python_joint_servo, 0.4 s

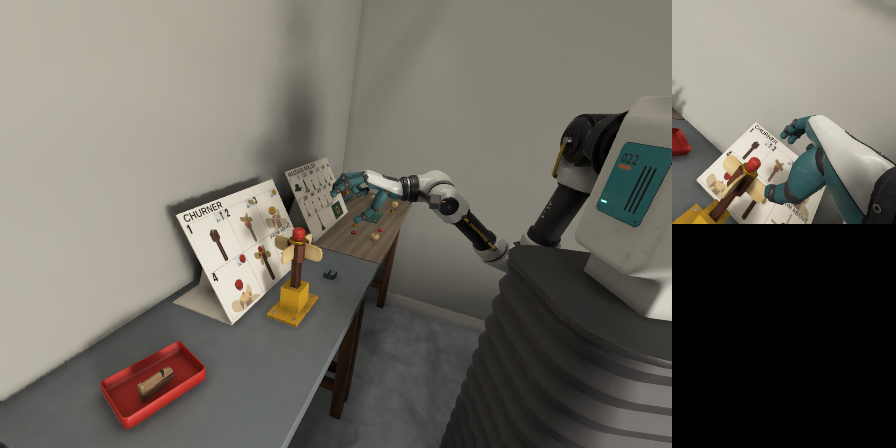R joints -6 14 134 7 -45 9, 478 -247 317, 71 6 -70, 70 6 71, 73, tips 15 3 124, 24 91 125, 6 91 125, -10 40 66, -21 39 60. Torso joints 443. Base. Camera 475 472 563, 3 -92 -38, -99 -8 11
arm.servo_j([-0.106, 0.248, 2.344, 0.121, -0.785, 0.149])
arm.gripper.move(0.073)
arm.move_thumb(0.015, 0.003, 0.124)
arm.move_index(0.024, 0.091, 0.125)
arm.move_middle(0.006, 0.091, 0.125)
arm.move_ring(-0.010, 0.040, 0.066)
arm.move_little(-0.021, 0.039, 0.060)
torso.move(0.443)
base.move(0.000, 0.000, 0.000)

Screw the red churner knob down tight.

finish()
